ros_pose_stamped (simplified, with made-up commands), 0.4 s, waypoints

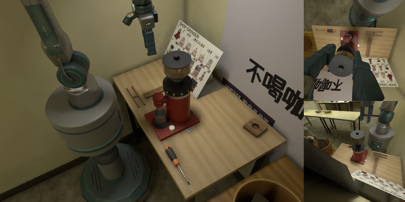R 354 -93 457, 1 0 -100, 12 99 0, 50. Base. Camera 157 -874 980, 15 67 -73, 94 -32 -10
pose: {position: {x: 0.3536, y: -0.0925, z: 0.4574}, orientation: {x: 0.058, y: 0.998, z: 0.001, w: 0.006}}
gripper: {position: 0.0504}
base: {forward: 0.0000, left: 0.0000, turn_left: 0.000}

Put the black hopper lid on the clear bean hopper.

pose: {position: {x: 0.3412, y: -0.0893, z: 0.4545}, orientation: {x: 0.058, y: 0.998, z: 0.002, w: 0.001}}
base: {forward: 0.0002, left: 0.0002, turn_left: 0.000}
